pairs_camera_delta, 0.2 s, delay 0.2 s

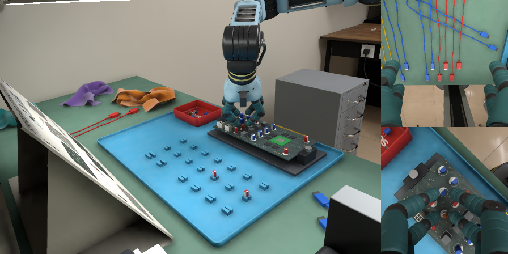R 132 -26 757, 14 63 77, 99 -3 -16, 12, tips 19 -14 131, 19 14 131, -19 14 131, -19 -15 131. L 312 -38 276, 10 90 43, -58 -30 75, 112, tips 19 66 131, 19 -66 131, -19 -66 131, -19 66 131. Base. Camera 381, -9 -90 -43

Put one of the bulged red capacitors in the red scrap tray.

R: position x=+0 y=+4 z=+2 rotation rx=+0.0 ry=+0.0 rz=+0.0 thumb thumb_x=+0 thumb_y=+0 thumb_z=+0 index index_x=+0 index_y=+0 index_z=+0 middle middle_x=+0 middle_y=+0 middle_z=+0 ring ring_x=+0 ring_y=+0 ring_z=+0 | L: position x=+0 y=+0 z=+0 | base forward=+0 left=+0 turn_left=+0.0
